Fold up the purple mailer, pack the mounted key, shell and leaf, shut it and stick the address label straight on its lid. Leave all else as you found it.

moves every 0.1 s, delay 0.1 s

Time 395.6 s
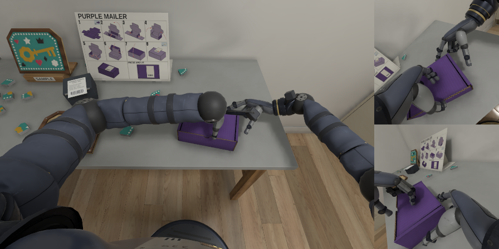C555 R549637352430559460450500587096t515489623i524604625m506606625r490540566l479539559e606595274 L524629337504599488480489403053t515487624i524419625m507420625r490460566l479461560e436591319

R544469493t500507500i500495500m500495500e521482489 L484461510516500498500t501492499i499504500m500503499r500500499l500500499
R540467487502500498500i500495500m500495500e524482483 L477471515524499497500t500500501i500502500m500501500l500500501
R533463482506499494500t500506500i500496500m500495500e529479476 L474479518527499496500t500496499i499503499m500504499l500500499
R524459477511498489500t500506500i500495500m500495500e532475468 L474483519527499496500t501485496i499509498m499510497r500499498l500499498
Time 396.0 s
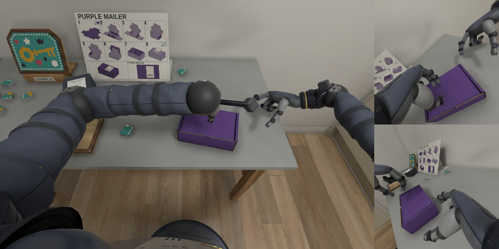C555 R566624350430560462452499588084t515497624i524594625m506598625r490540566l479539559e615588269 L518613341507599510480511403031t515475624i523429625m506430625r490460566l479461559e430583322

R515457471515498484500t500507500i500495500m500495500 L475484518527498496500t500495499i500502500m500502500r500499500l501500500
R509456466518498481500t500507500m500495500 L475484518527498496500t500504501i501498501m500497501r500500501l500500501
R506455464519497481500t500506500i500495500m500495500 L475485518527498496500
R505456465519497481500t500506500i500495500m500495500 L470487518526498497500m500497501e470498487
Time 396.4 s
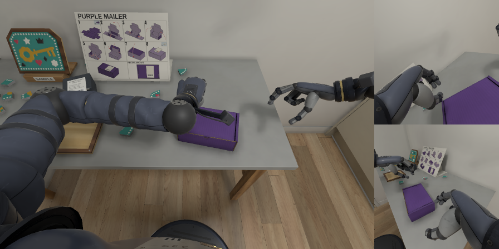C555 R575606338447582476449492586071t515505624i524589625m506592625r490540566l479539559e630575252 L507605351512586549484551415021t515469623i523433625m506434624r490460565l479461559e416582318

R505457465518497480500t500506500i500495500m500495500 L463491518524497497500e466498483
R505457465518497480500t500505500i500495500m500495500 L457497514519495498500e465499480
R504458465518496480500t500505500i500495500m500495500 L452504508511493499500e466498478
R503468472514497485500t500504500i500495500m500495500 L449509504505492500500e467495477
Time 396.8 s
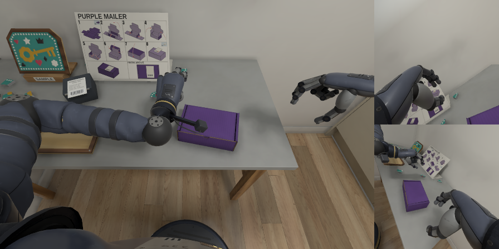C555 R579587323476597501442484580058t515511624i524583625m506586625r490540566l479539559e637561233 L491600359512563576490577437029t515475624i524431625m506431625r490460566l478461560e402581311

R502486487507499493500t500504500i500495500m500495500 L449510502502491500500e468494476
R501498498501499499500t500504500i500495500m500495500 L450511502501491500500e470492476
Ri500495500m500495500 L450511504501492501500e472490475
Rt500503500i500495500m500495500 L449512503501492501500e474489474
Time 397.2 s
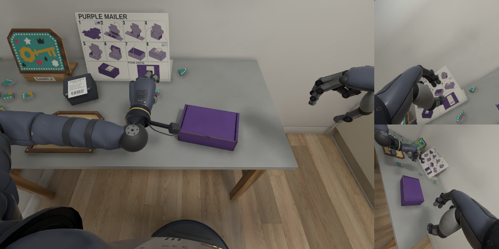C555 R581579317490598514437482576048t515516624i524577625m506580625r490540566l479539559e638556225 L468604361502559581498581441029t515475624i524431625m506431625r490460566l478461560e388578301

Rt500503500i500495500m500495500 L449511501502492500500e477489475
Rt500503500i500495500m500495500 L449510501502492500500e480488476
Rt500504500i500495500m500495500 L449510502501491500500
R500500501i500495500m500495500 L450511502501491500500
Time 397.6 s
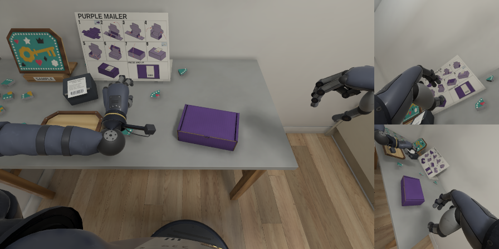C555 R581579317489598514437483576038t515519624i524571625m506574625r490540566l479539559e638556225 L445609362492557582505582443029t515475624i524431625m506431625r490460566l478461560e377573289

Rt500504500i500495500m500495500 L450511502501492501500
Rt500504500i500495500m500495500 L449510502501492501500
Rt500504500i500495500m500495500 L449510502502492500500
Rt500504500i500495500m500495500 L450510502502492500500
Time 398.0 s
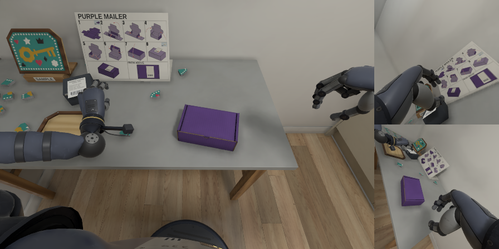C555 R581579317489598513437483576026t515524624i524564626m506567625r490540566l479539559e638556225 L419614362481556581512583446029t515475624i524431625m506431625r490460566l478461560e369567277

Rt500504500i500494500m500495500 L450511502501491500500
Rt500504500i500494500m500495500 L451513504501492500500
Rt500504500i500494500m500495500 L453517507501493500500
Rt500504500i500494500m500495500 L461524513501494500500
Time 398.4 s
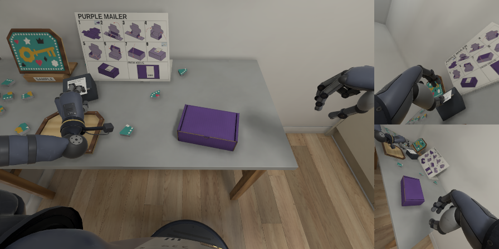C555 R581579317489598513437483576017t515528624i524558626m506562625r490540566l479539559e638556225 L400619364472554579518584449029t515475624i524431625m506431625r490460566l478461560e367564274

Rt500504500i500494500m500495500 L474533522e510515519
Rt499504500m500495500 L487530521
Rt499505500m500495500 L496514511
Rt500505500m500495500
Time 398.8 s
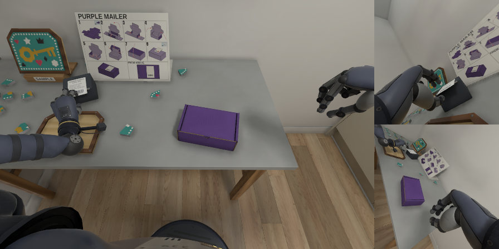C555 R581579317489598513437483576005t515533624i524551626m506555625r490540566l479539559e638556225 L387631371468553578520585451029t515475624i524431625m506431625r490460566l478461560e371570279

Rt500505500
Rt500505500
Rt500505500
Rt500505500 L500501501
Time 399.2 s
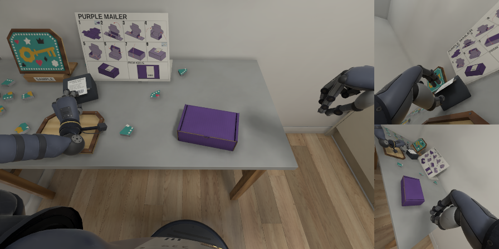C555 R581579317489598514437483576000t515538624i524550626m506551625r490540566l479539559e638556225 L387631372468553578520585451029t515475624i524431625m506431625r490460566l478461560e371570280

Rt501508497i499496498m500496498r500500499 L500501502
Rt502516493i498492496m500492495r500500497l500501498
Rt502518492i497491496m499491495l501500497
Rt502514494i498493497m499493496r500500497l501501497
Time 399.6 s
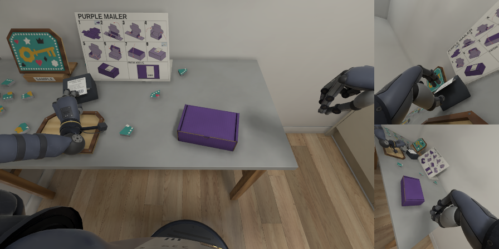C555 R581579317489598513437483576000t515542624i524549625m506550625r490540565l479539559e638556225 L387632372468553578520585451029t515475624i524431625m506431625r490460566l478461560e371570280

Rt500504499i499497499m500498499r500500497l501501497
Rt500501500i500499500m501500500r500500497l500500498 L499500502
Rt500501500r500500497l500500498 L495501511
Rt500502499m499499500r499501498l500501498 L492503521500499500500
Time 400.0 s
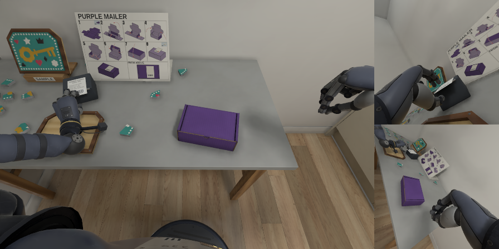C555 R581579317489598513437483576000t515542624i524550626m506550625r491540561l479540555e638556225 L386632373468553578520585451029t515475624i524431625m506431625r490460566l478461560e371571280

Rl500501499 L491503524
L492501521
Ri499498499r500501501l500500501 L495499512
Rm501498499
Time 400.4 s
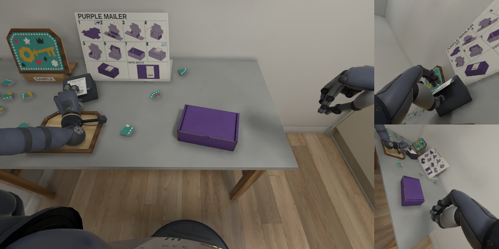C555 R581579317489598513437483576000t515542624i524550626m505550625r490541559l479541554e638556225 L383633381467553578521585451029t515475624i524431625m506431625r490460566l478461560e373573283

Rl500499501
Lt500496500i500504500m500504500
Lt500495500i500505500m500505500
Lm500505500
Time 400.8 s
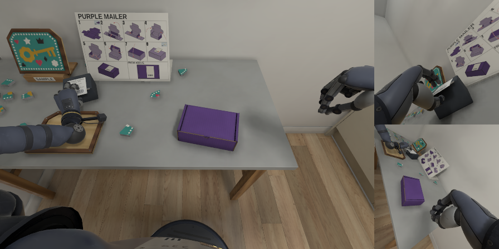C555 R581579317489598513437483576000t515541624i524550625m507550625r490542561l478540555e638556225 L382633383467553578521585451026t515474624i524433625m506433626r490460566l478461560e374573284

Lt500496500i500505500m500505500
Lt500496500i500505500m500505500
L499500500i500505500m500505500
Lt500496500i500505500m500506500
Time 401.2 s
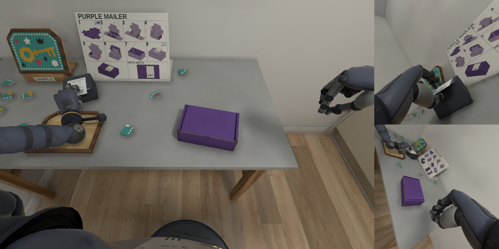C555 R581579317489598513437483576000t515541624i524550625m507550625r490542561l478540555e638556225 L382633383467553578521585451016t515469624i524438625m506438626r490460566l478461560e374573284

L500500500t499496500i500505500m500505500
Lt499496500i500505500m500506500
Lt500496500i500506500m500506500
Lt500496500i500505500
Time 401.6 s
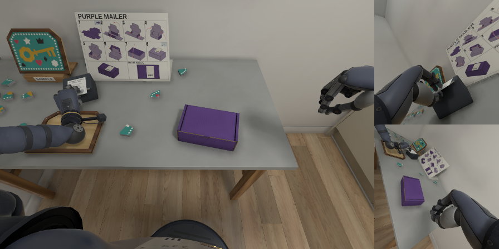C555 R581579317489598513437483576000t515541624i524550625m507550625r490542561l478540555e638556225 L382633383467553578521585451004t515464624i524445626m506446626r490460566l478461560e374573284

Lt500495500m500501499
Lt500497500m500502499
Lt501490497i498505498m500506497r500500499l501500499
Lt502483493i497509496m499510495r500500497l501500497
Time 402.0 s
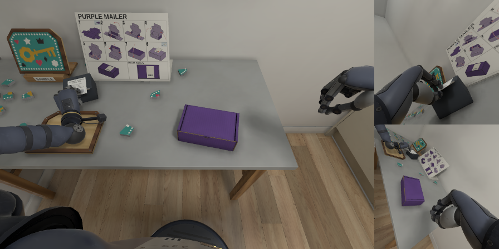C555 R581579317489598513437483576000t515541624i524550625m507550625r490542561l478540555e638556225 L382632382467553578521585451002t515464625i525447626m506447626r490460566l478461560e373573284

Rm499499499 Lt503477490i496512495m499512494
Li497511495r500500497
Lt502481492m499512494r500500497l501500498
Lr500500497l501500498
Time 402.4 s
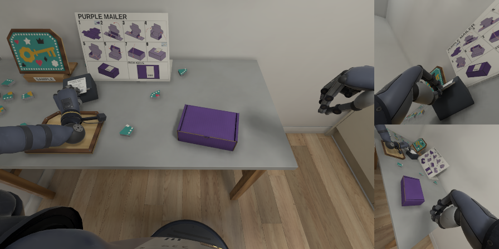C555 R581579317489598514437483576000t515541624i524550625m506550625r490542561l478540555e637556225 L382632383467552578521585452000t515460624i524448626m508447626r490460563l479461557e373573284

Lm497513493r500500497l500500498
Lr500500497l500500498
L500502500
L499494501m499512494r500499498l500499498
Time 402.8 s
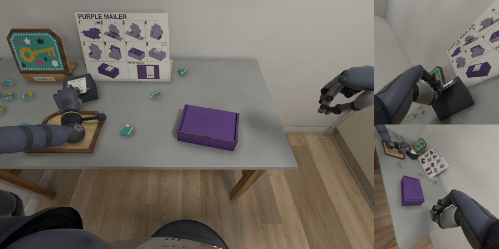C555 R581579317489598513437483576000t515542624i524550625m506550625r490542561l478540555e637556225 L382632383467552579521585452000t514460624i524449625m506448626r491460560l479461554e373573284

L499485503
L498480504
L498478504r499499499l500499499
L498477506
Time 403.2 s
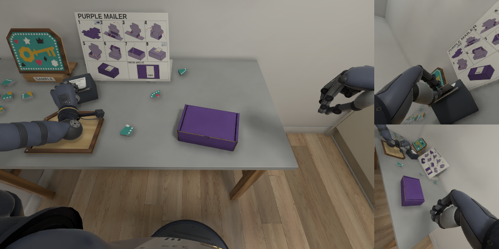C555 R581579317489598513437483576000t515542624i524550625m506550625r490542561l478540555e638556225 L382627384467553578521585451000t514459623i524449625m506449625r491459558l479460552e372570282

L497478506
L497479507t503483493r500499499l500499499
L498478506
L503467499500501500500
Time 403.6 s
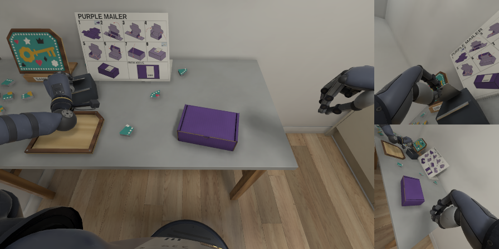C555 R581579317489598513437483576000t515542624i524550625m506550625r490542561l478540555e638556225 L381617387467553578521585451000t514459623i524449625m506449625r490459557l478459552e370566280

L510457492500502500500r500499499
L525463488500505500500
L541477487499509500500
L548490488499510500500
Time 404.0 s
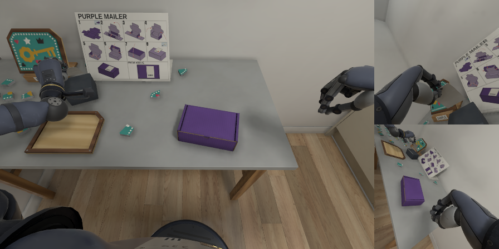C555 R581579317489598513437483576000t515542624i524550625m506550625r490542561l478540555e638556225 L386602384470554579519584450000t514459623i524449625m506449625r490458556l478458551e367560274

L550497489499511500500
L551500489499511500500
L551500489499511500500e504503511
L551499489499511500500
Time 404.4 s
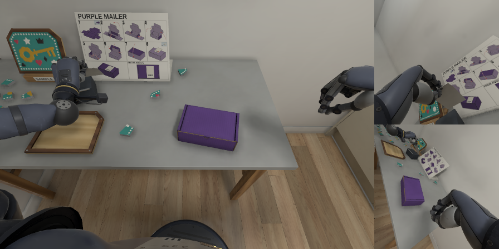C555 R581579317489598513437483576000t515542624i524550625m506550625r490542561l478540555e638556225 L409599379483555582510583446000t514459623i524449625m506449625r490457556l478458551e367560274

L551499489499511500500
L551501489498511500500
L550500489498511500500
L550499489498512500500
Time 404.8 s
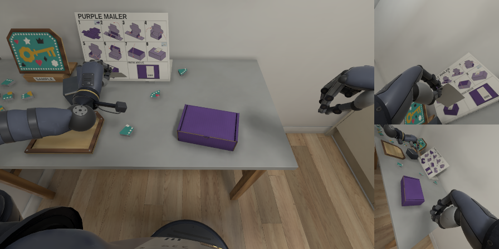C555 R581579317489598513437483576000t515542624i524550625m506550625r490542561l478540555e638556225 L432599374496557582501582443000t514459623i524449625m506449625r490457556l478458551e370563280

L550499489499512500500e512508519
L551500489499511500500e514509522
L551500489499511500500e516510523
L551500489498511500500e518510523
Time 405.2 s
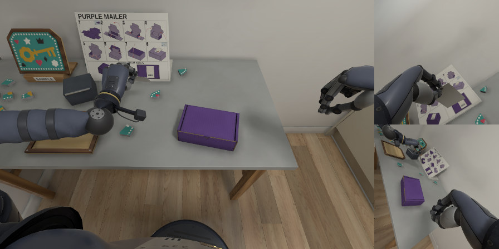C555 R581579317489598513437483576000t515542624i524550625m506550625r490542561l478540555e638556225 L455598369510558580491581442000t514459623i524449625m506449625r490457556l478458551e375567289

L550499489498511500500e520510523
L550499489499511500500e523510524
L551500490499511500500e524510524
R500500500 L551500490498511500500e526510523
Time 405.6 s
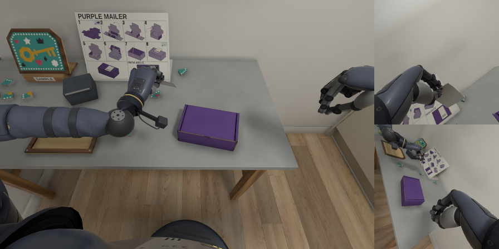C555 R581579317489598513437483576000t515542624i524550625m506550625r490542561l478540555e638556225 L478598364523560576481580443000t514459623i524449625m506449625r490457556l478458551e384572299

L547500490498510500500e525508521
L529499493499507499500e517504513
hold
L499500500
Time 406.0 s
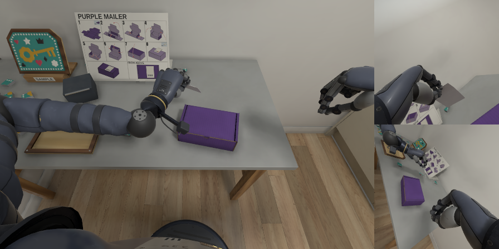C555 R581580317489598513437483576000t515542624i524550625m506550625r490542561l478540555e637556225 L497598360534562571473579444000t514459623i524449625m506449625r490457556l478458551e394575308

Lt502484494
hold
hold
R489516513500498501500 L521505489502494499500
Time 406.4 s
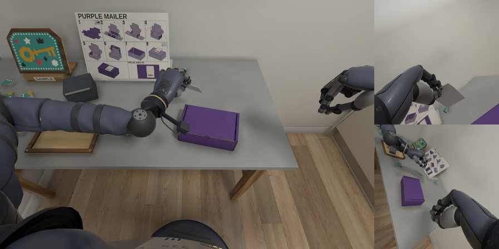C555 R581579317489598513437483576000t515542624i524550625m506550625r490542561l478540555e638556225 L497598360534562571474579444000t514459623i524449625m506449625r490457556l478458551e394575308

R478531526501495502500 L541509477504488498500
R475538532501494503500 L550512473505486498500e574543521
R476538531501494503500 L549514473505487498500e576539512
R474537529501493503500 L540522475504489498500e565535500
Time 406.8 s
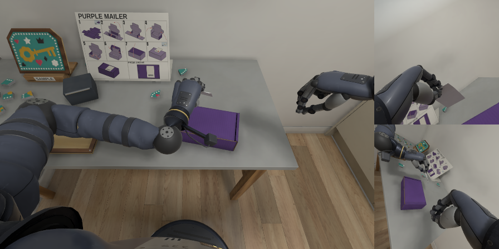C555 R573590326485598513433480572000t515542624i524550625m506550625r490542561l478540555e636563236 L511602353525557578483582445000t514459623i524449625m506449625r490457556l478458551e414588315

R473536529501493502500 L528529481503491498500e548530492
R472536530501494502500 L514523490
R473537530501494502500 L503515497
R474537530501494503500 L498512495
